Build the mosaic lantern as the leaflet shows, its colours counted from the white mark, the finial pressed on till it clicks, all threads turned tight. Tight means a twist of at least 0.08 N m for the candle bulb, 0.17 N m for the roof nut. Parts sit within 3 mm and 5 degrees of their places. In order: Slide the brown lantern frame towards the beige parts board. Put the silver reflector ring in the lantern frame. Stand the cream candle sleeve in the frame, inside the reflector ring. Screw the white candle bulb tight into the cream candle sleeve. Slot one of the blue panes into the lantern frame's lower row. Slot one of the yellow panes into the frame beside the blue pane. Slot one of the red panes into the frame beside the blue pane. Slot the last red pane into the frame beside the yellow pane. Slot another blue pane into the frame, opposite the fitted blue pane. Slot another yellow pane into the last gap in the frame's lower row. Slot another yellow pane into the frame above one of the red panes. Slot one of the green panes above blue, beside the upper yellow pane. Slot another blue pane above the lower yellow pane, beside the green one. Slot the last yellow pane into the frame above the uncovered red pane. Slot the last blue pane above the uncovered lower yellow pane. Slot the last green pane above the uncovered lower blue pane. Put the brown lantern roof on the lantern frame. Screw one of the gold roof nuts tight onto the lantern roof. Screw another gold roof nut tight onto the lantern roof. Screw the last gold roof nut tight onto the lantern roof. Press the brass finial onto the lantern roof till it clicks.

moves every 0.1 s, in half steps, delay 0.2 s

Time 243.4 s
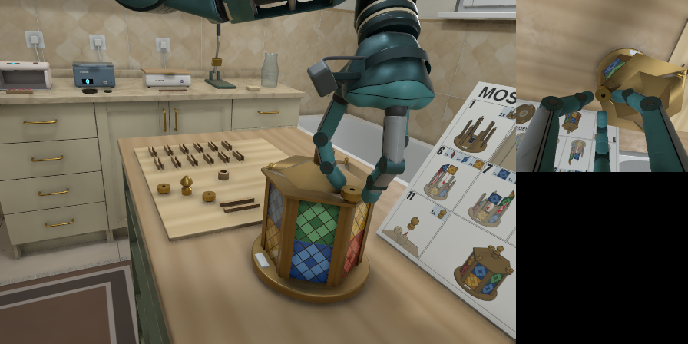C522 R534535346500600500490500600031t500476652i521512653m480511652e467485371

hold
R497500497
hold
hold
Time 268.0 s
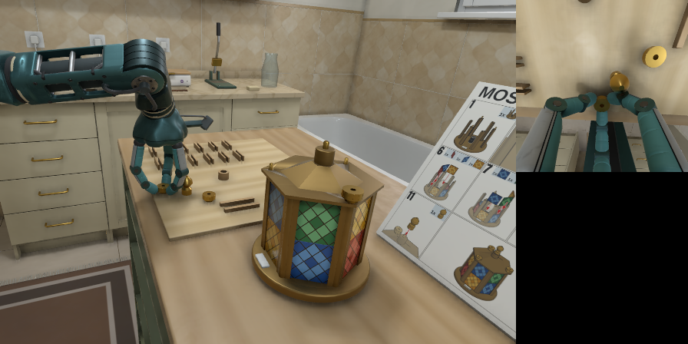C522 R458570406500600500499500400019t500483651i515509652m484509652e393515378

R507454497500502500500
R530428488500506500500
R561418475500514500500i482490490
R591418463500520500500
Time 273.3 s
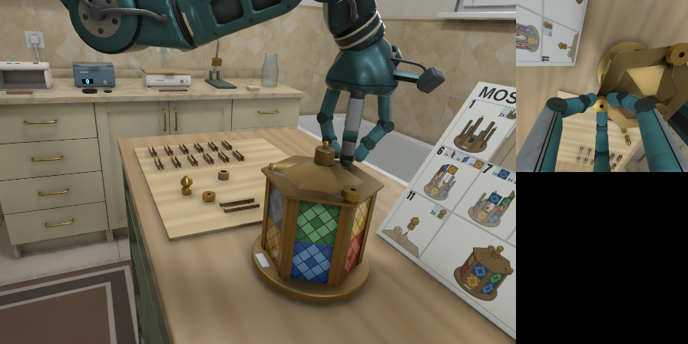C522 R536536373501600502401501485018t500483651i515508651m484509651e455497375

Rt499514493i482492490m519487487
Rt500510495i486494493m515490491
Rt500504499i495498498m505496498
R500502500498498501500t500499500i501500500m499500500
Rt500499500
R500502500500492500500t500498500i501501500m499501500
R500502500500472500500t500498500i502501500m498501500
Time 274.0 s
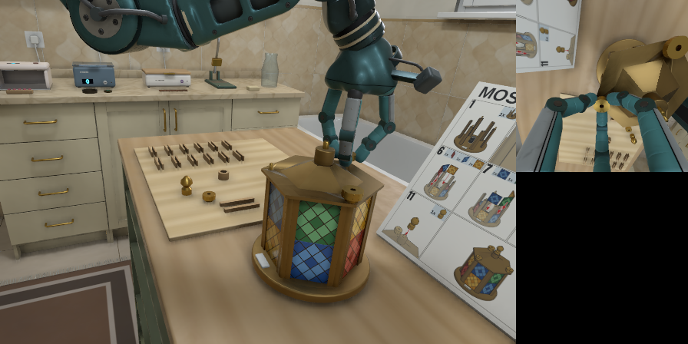C522 R536536373500600501401501486021t500481652i516509652m483510652e455496375

R500502500498452501500
R501504502497440499500
R502504499499442498500t500499499
R502498480500462500500
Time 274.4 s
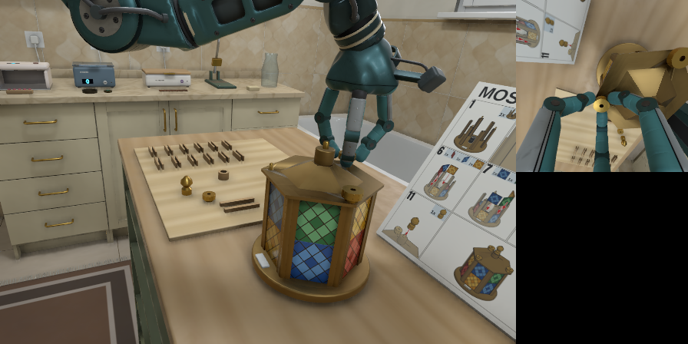C522 R536536373500600500407500463025t500479652i517510652m481511652e456495373

R506488463t500499500i502501500
R513490484t500499501m499500500
R520498518
R522502543
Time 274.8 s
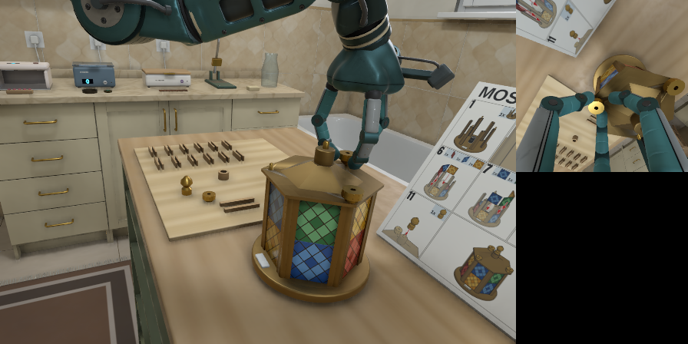C522 R537535369500600500418500443028t500478652i518511652m480511652e459492370

R521502550
R497502536499500498500m507496498
R471504514m504498499
R451504496m501499500
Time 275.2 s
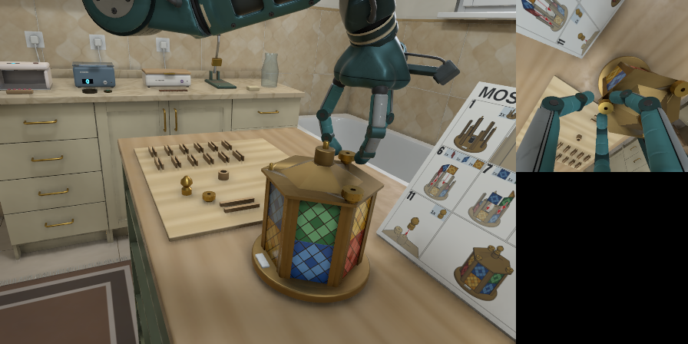C522 R540534376500600500418500443030t500477652i519511652m479512653e461491373

R444506491
R468506481i494497499
R505502470m499500500
R528504463i499500500
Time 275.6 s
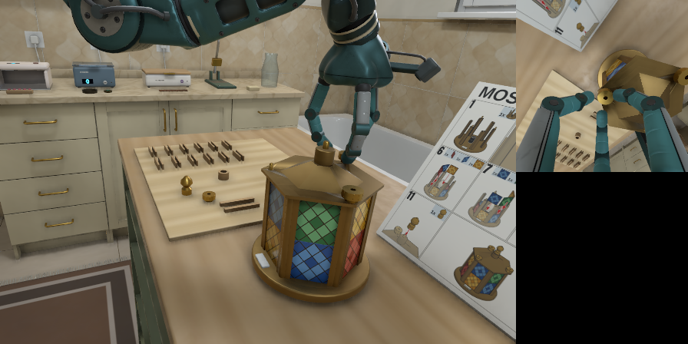C522 R532535375501600500418501443030t500477652i521512652m481511652e454497373

R536506457
R531506481t500505498
R526502515
R520498544t500501500
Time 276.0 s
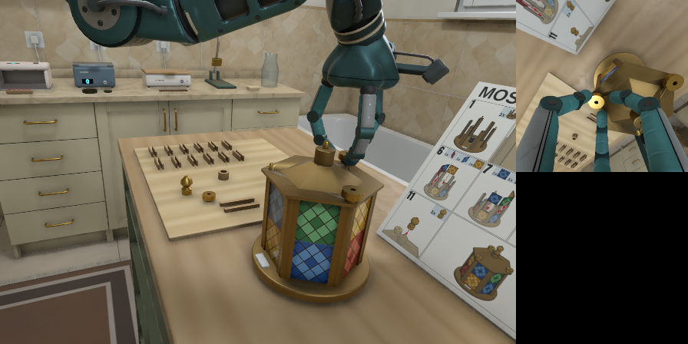C522 R537535369500600500418500443030t500476653i520511652m480512652e459493370

R518500553t500499500
R499502539m507496498
R474506515t500499500m504498499
R454506497m501499500
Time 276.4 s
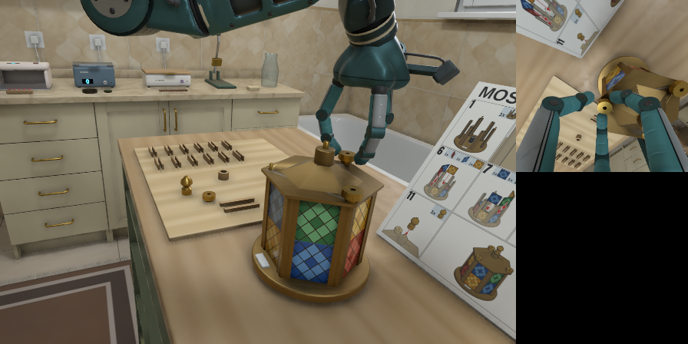C522 R540534376500600500418500443031t500477652i520511652m478513653e461491373

R444506491
R466502481i494496498
R503500471m499500500
R527504461i499499500
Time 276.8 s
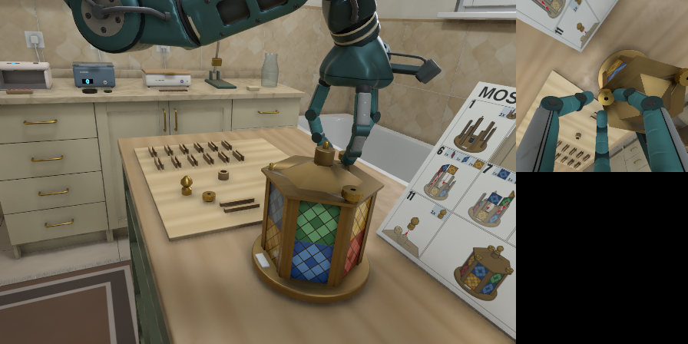C522 R532535375501600500418501443031t500476652i522513653m480511652e454497373

R536506457
R533508480t500504499
R526504515t500504499
R520500544t500501500
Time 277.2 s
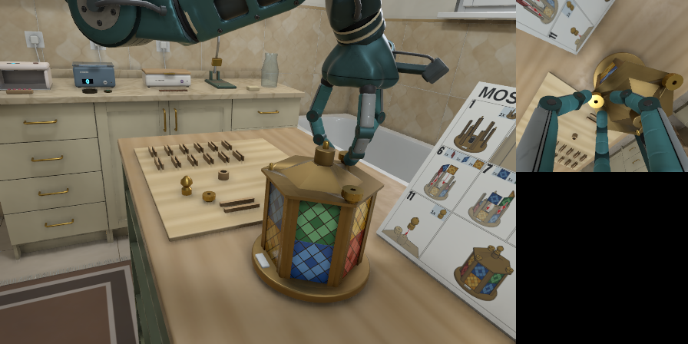C522 R537535369500600500418500443031t500475653i520511652m480512652e459493370

R518500553
R498502538m507496498
R474504515m504498499
R454506497m501499500
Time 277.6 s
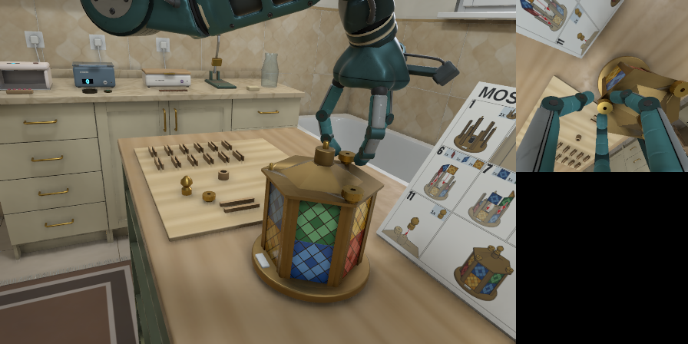C522 R540534376500600500418500443031t500477652i520512653m478513653e460491373

R444506491
R469502482i494496498
R503500471
R527504461i499500500
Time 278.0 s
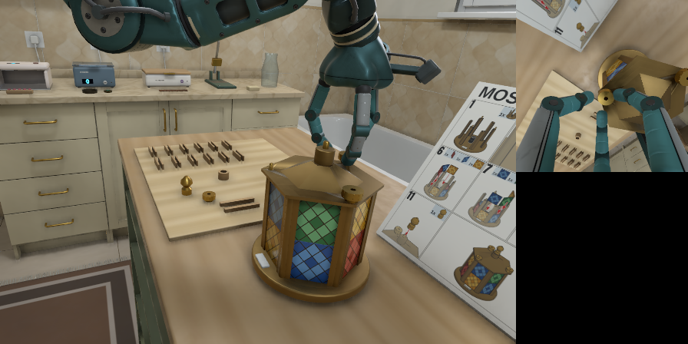C522 R532535375501600500418500443031t500477652i522512653m480511652e454497373

R536506457
R533508480
R526502515t500504499
R520498544t500501500
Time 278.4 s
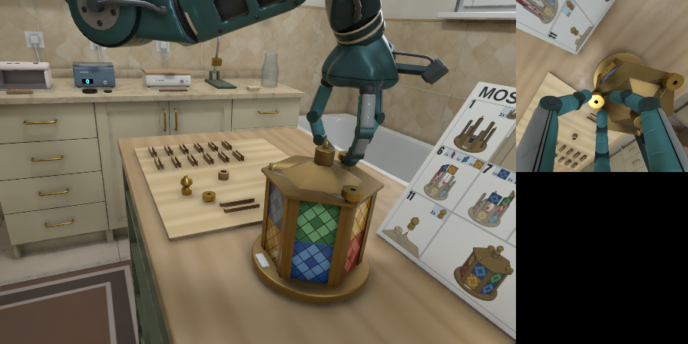C522 R537535369500600500418500443031t500475653i520512653m480512653e459493370

R519500553
R500502537t500499500m506496498
R474506515
R452506498m501500499
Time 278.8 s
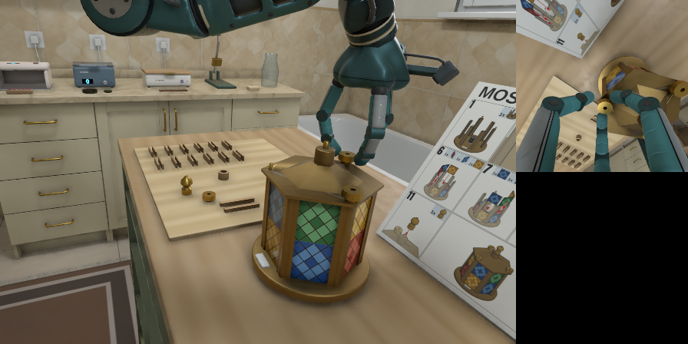C522 R540535376500600500418500443031t500477653i520512653m478512653e461491373

R442506491
R466504481i494496498m499500500
R503500471
R527504461i499499499
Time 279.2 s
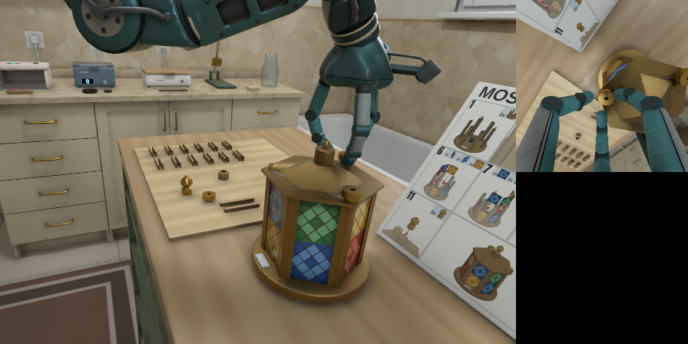C522 R532535375501600500418500443031t500476652i522513653m480511652e454497373

R536506457t500503499
R533506480
R526502515t500504499
R520498544t500501500
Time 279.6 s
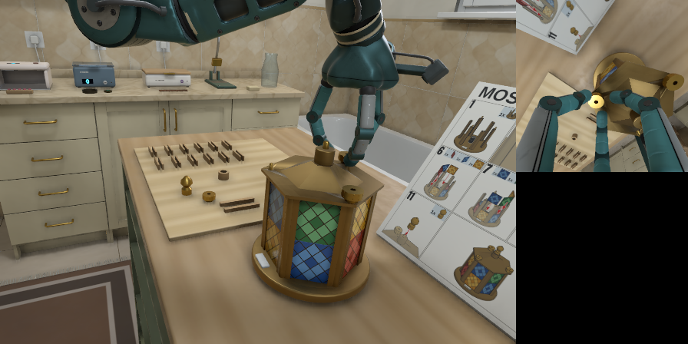C522 R537535369500600500418500443031t500475653i520511652m480512652e459493370

R518500553
R499504539t500499500m507496498
R474506515m504498499
R454506497m501499500
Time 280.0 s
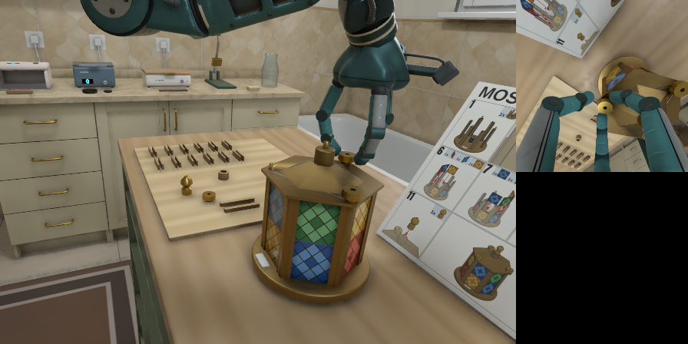C522 R540535376500600500418500443031t500477652i520511652m478513653e460491373

R444506491
R466504481
R503500471i496498499
R527504461i499499500
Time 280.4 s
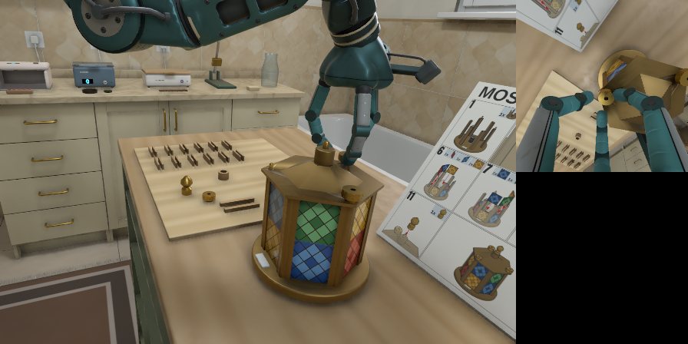C522 R532535375501600500418500443031t500476652i522513653m480511652e454497373

R535506458
R522508485t500505499
R505506522
R494504533t500501500
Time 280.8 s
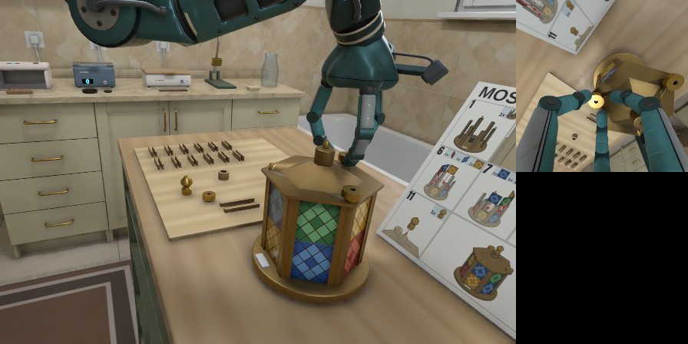C522 R536535369500600500418500443031t500475653i520512652m480511652e458493370

R496502521
hold
Rt500499500
hold
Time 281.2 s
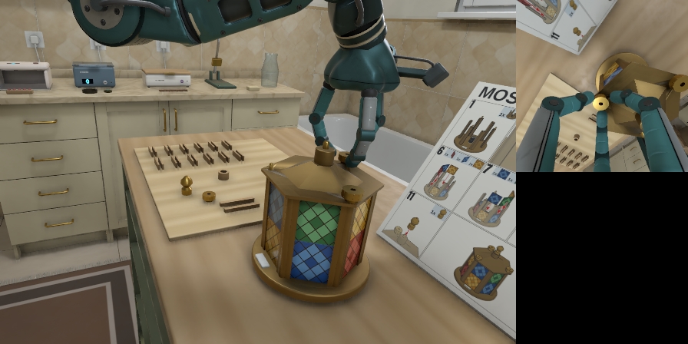C522 R536535374500600500418500443030t500477652i520512652m480512653e458494372

hold
R499500498
R499500498
R501502497
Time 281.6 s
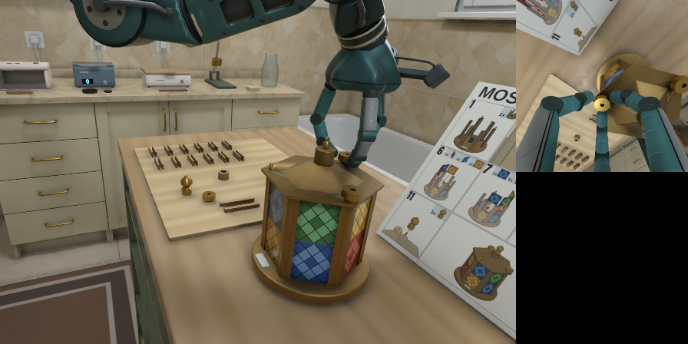C522 R536536373500600500418500443030t500476652i520512652m480512653e458494372

hold
hold
hold
R503500477
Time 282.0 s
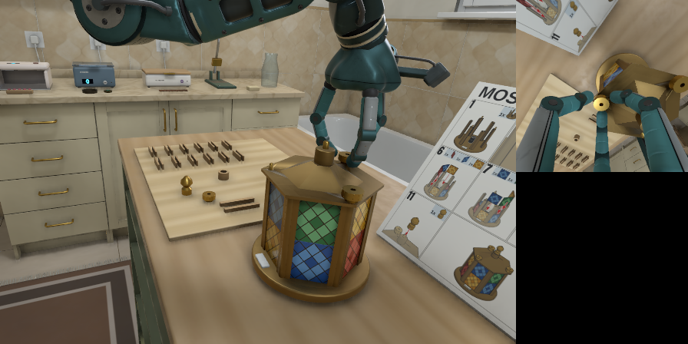C522 R536536373500600500418500443030t500476652i520512652m480512653e458494372

R507498460
R516498481
R522500517
R524502542
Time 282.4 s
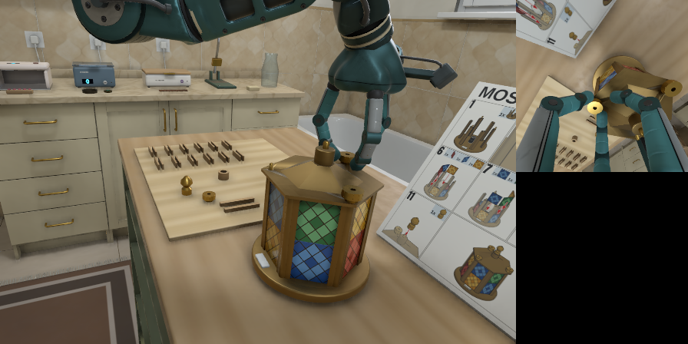C522 R537535368500600500418500443030t500476652i520512652m480512653e460492369

R522502554
R501502540m508495497
R475504517m509495497
R452504498m503498499
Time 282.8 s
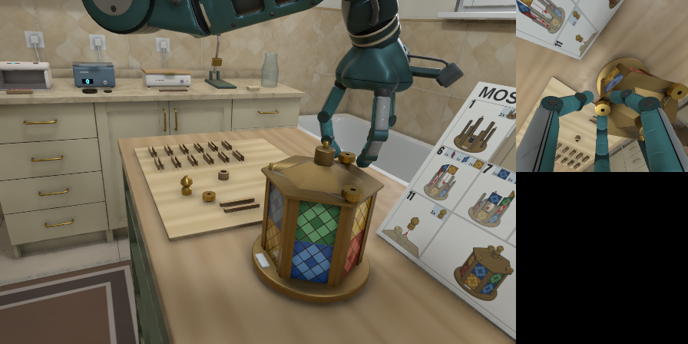C522 R541535375500600500418500443033t500476652i520512652m476514654e461491373

R449504486m500500501
R471504477m499501500
R504502468m499501500
R527504461
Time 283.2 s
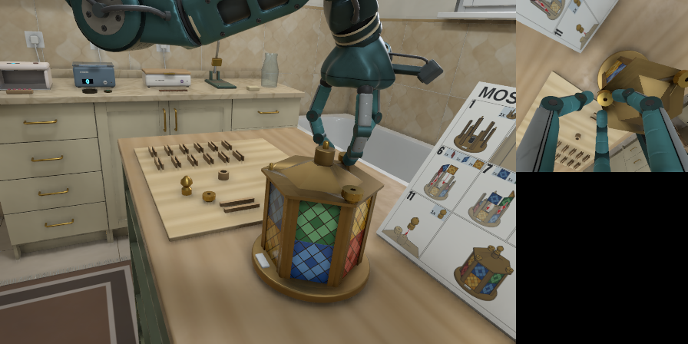C522 R533535374501600500418500443031t500476652i521512653m480511653e455496373

R535506460t500505499
R532506483t500506499
R525502518
R520500544t500501500
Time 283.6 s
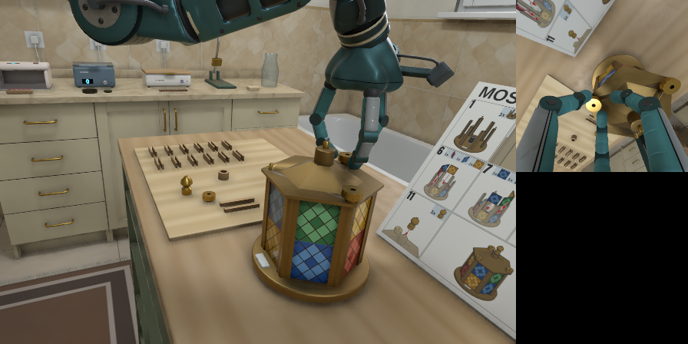C522 R538535368500600500418500443031t500476653i520512653m480512652e460492369

R519500557t500499500
R503500544m508495498
R477504518m509495498
R454506497m503498499
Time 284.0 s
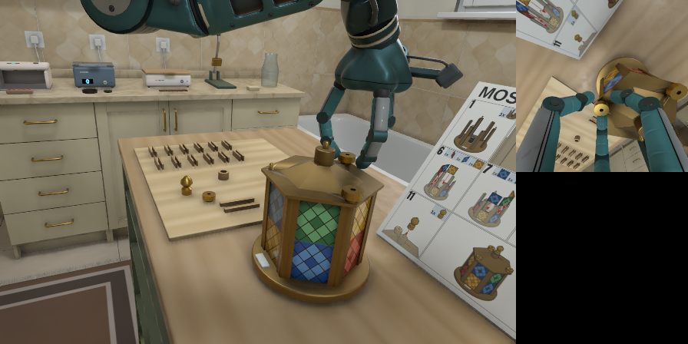C522 R540535375500600500418500443033t500477653i520512653m476514653e461491373

R447504487m499500500
R469504478
R504500468
R526504459
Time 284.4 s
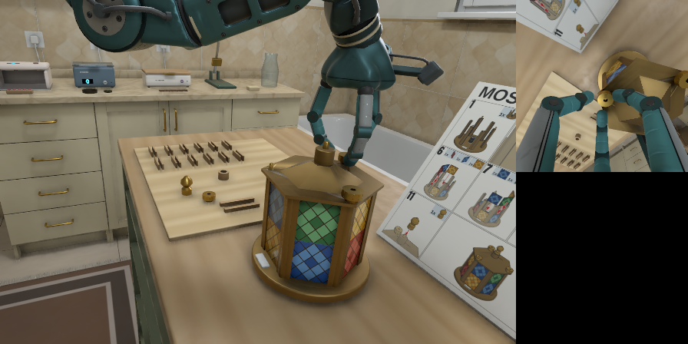C522 R533535375501600500418500443030t500476653i521512653m480511652e455497373

R536506457t500505498
R532506483t500506498
R527502517
R520500544t500500501
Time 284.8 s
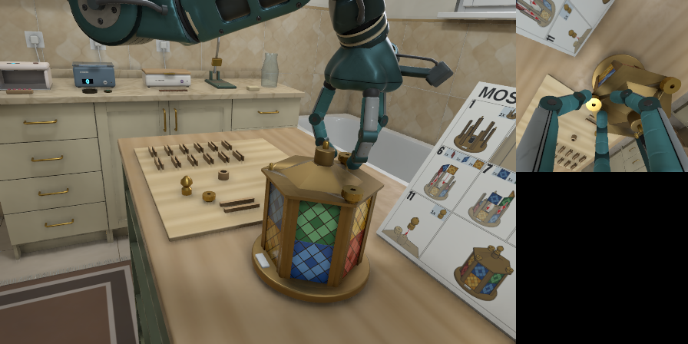C522 R538536368500600500418500443031t500476652i520512653m479512652e460492369

R517498558t500499501m504498499
R501500545m508495498
R477506518m509495498
R455506497m502499499
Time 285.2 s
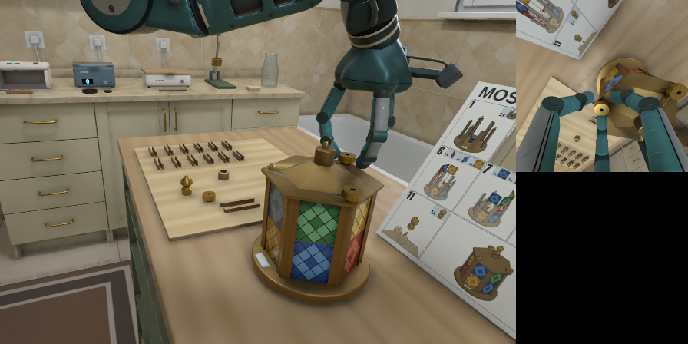C522 R540535375500600500418500443033t500477653i520512652m476514653e461491373

R449504486
R471500477
R504500468
R527504461t500502499
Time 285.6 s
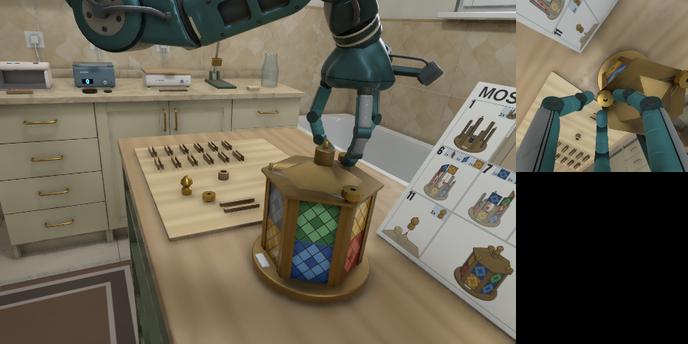C522 R533535374501600500418501443030t500476653i521512653m481511652e455497373

R536506457t500505498
R532508483t500506498
R525502518t500502499
R517498543
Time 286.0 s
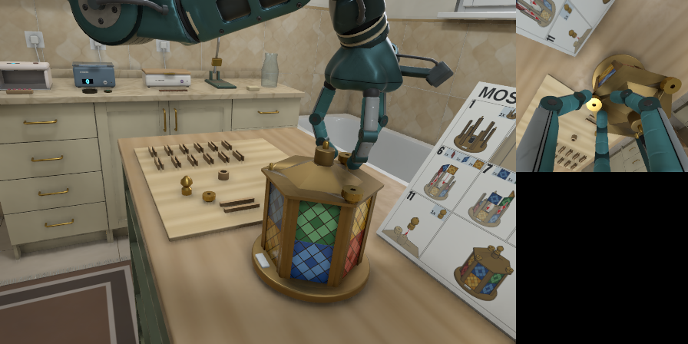C522 R538536368500600500418500443030t500476653i520512653m480512652e460492369

R516500554t500499500m503498500
R503502544
R481504521m508496498
R461504499m503498499
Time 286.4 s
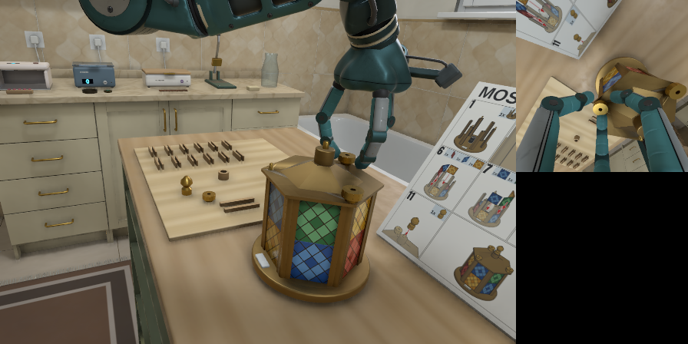C522 R540535375500600500418500443033t500477652i520512653m476514653e461491373

R453504487m500500499
R473502476m499501500
R500500470
R524502464
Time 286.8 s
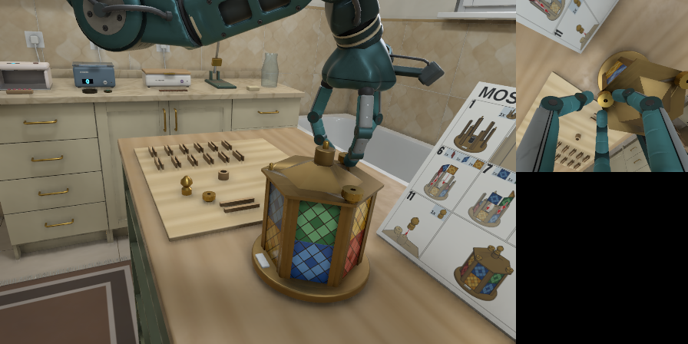C522 R533535374501600500418500443030t500476652i521512653m481511652e455496373

R534506462t500505499
R533506484t500506499
R526502515
R519498540t500501500
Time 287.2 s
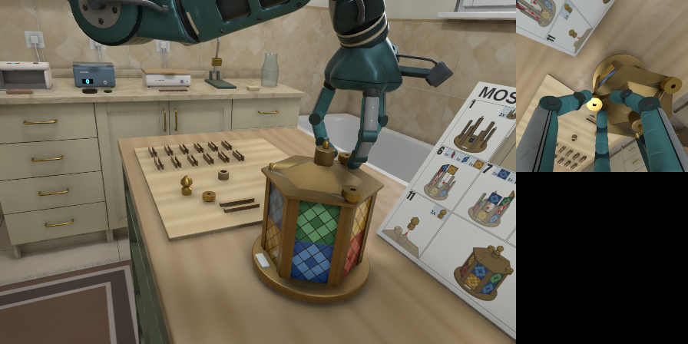C522 R537536368500600500418500443031t500476653i520512652m479512652e459492369

R515500552t500499500m505497499
R501502540m508495498
R479504517m508495498
R460504497m502499499
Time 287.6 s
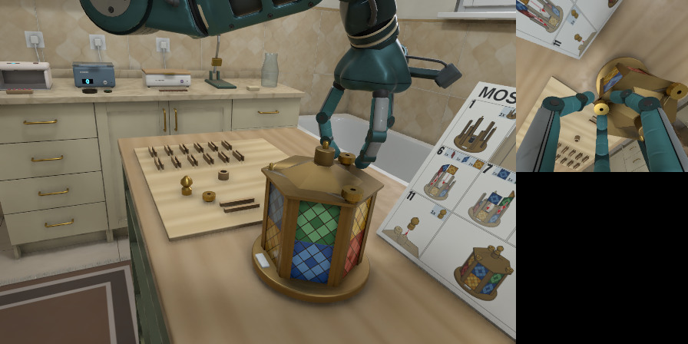C522 R540535375500600500418500443032t500477652i520512652m477513653e461491373

R456502488
R474500478
R500500470m499501500
R524504464
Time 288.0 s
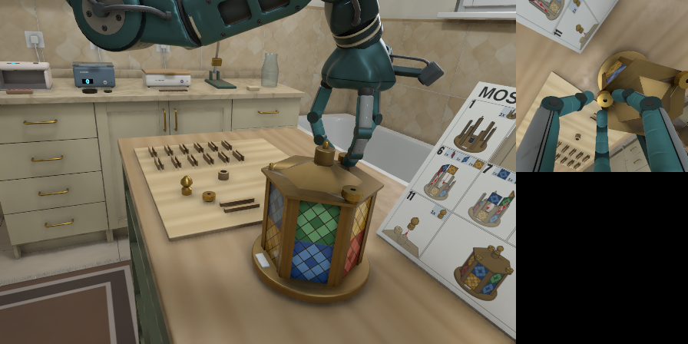C522 R533535374500600500418500443030t500476653i521512653m481511652e455496373

R534508462t500505499
R531508485t500505499
R526502515
R520498539t500500499
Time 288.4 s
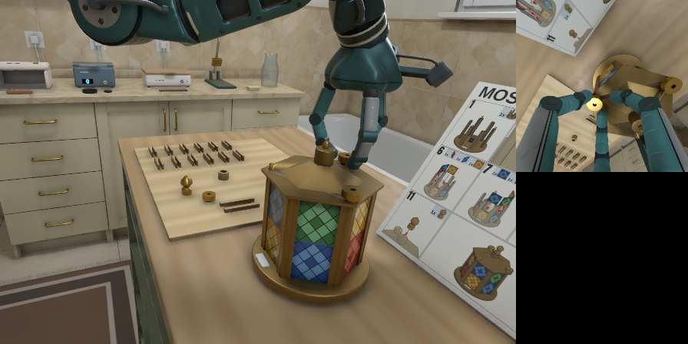C522 R537536368500600500418500443031t500476653i520512653m480512652e459492370

R517500551t500499500
R500502541m508495498
R479504517m509495498
R460504497m503499500
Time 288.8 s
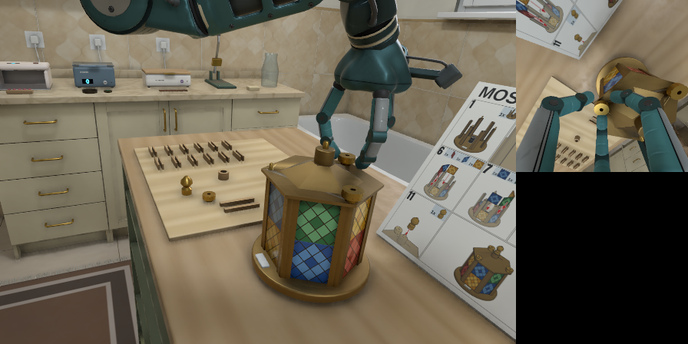C522 R540535375500600500418500443033t500477652i520512653m476514653e461491373

R457502490m499500500
R483502485
R519502483
R530504488
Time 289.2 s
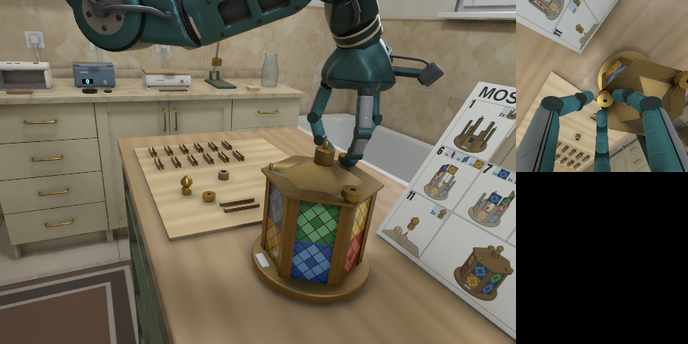C522 R533535375500600500418500443030t500476653i521512653m481511652e455496373

hold
hold
hold
hold
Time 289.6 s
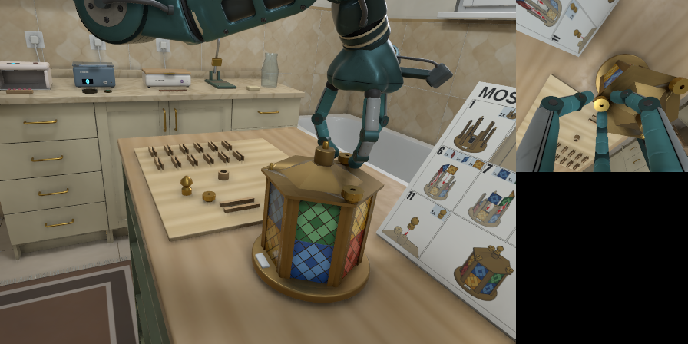C522 R537536373500600500418500443031t500476653i520512653m479512652e458493372

hold
R502502504
R502504506
R500504504
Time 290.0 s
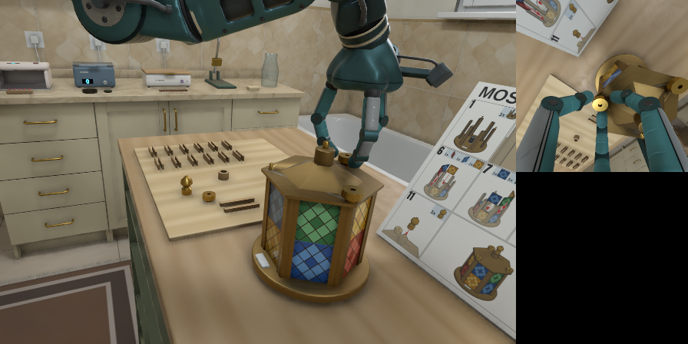C522 R537535373500600500418500443031t500476653i520512653m479512652e458493372

hold
R498500501
hold
R499502503
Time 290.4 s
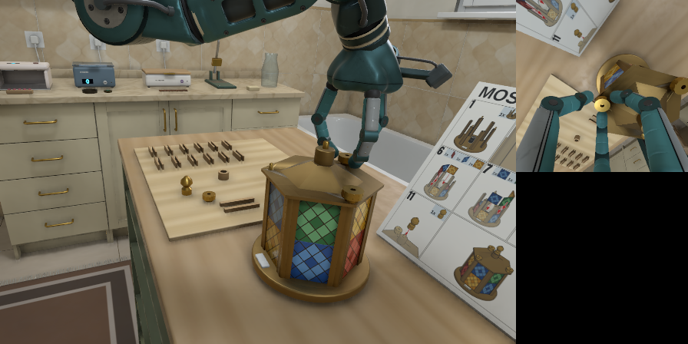C522 R537536373500600500418500443031t500476653i520512653m479512652e458493372

R484502509
R467502514
R475500502
R496500480
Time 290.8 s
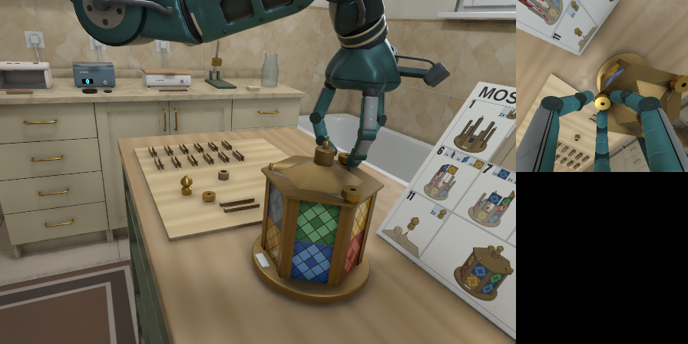C522 R535536374500600500418500443031t500476653i520512653m479512652e455496373

R519502466
R530506462
R531508481t500504499
R528504510t500505499
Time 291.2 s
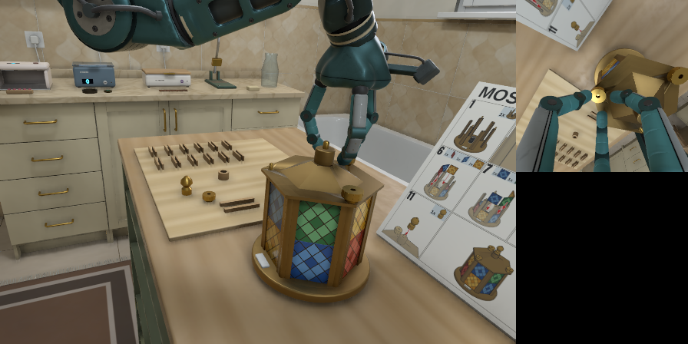C522 R535535372501600500418501443033t500473653i520512653m479512652e457494371

R521500535t500501500
R516500545m504498499
R500502537t500499500m507496498
R477504518
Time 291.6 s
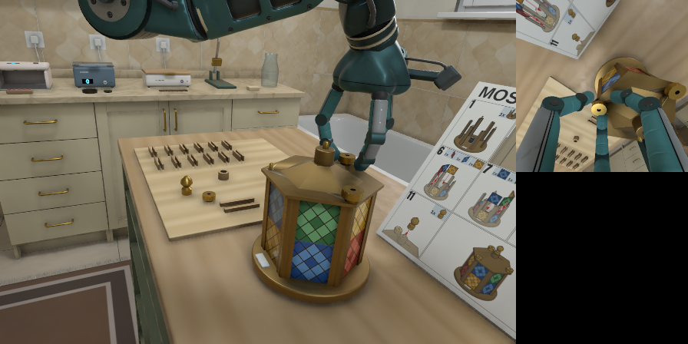C522 R539535373500600500418500443034t500477653i520512653m475515654e461491372

R460504501m501499500
R452504494
R468502485i494497498
R496498474i495497498
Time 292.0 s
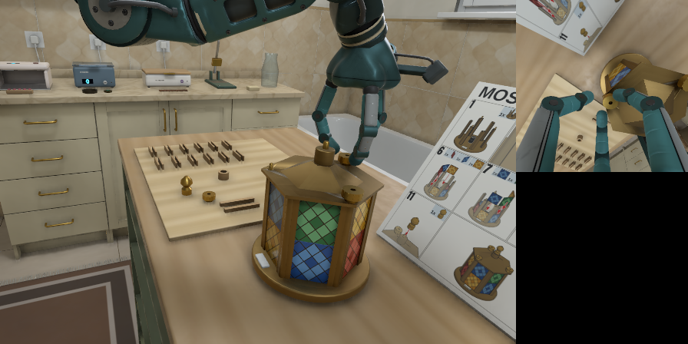C522 R535536376501600499418500443033t500476653i525514654m480511652e455496373

R520502466i499499500
R532508461
R532510478t500503499
R527506508i501500500
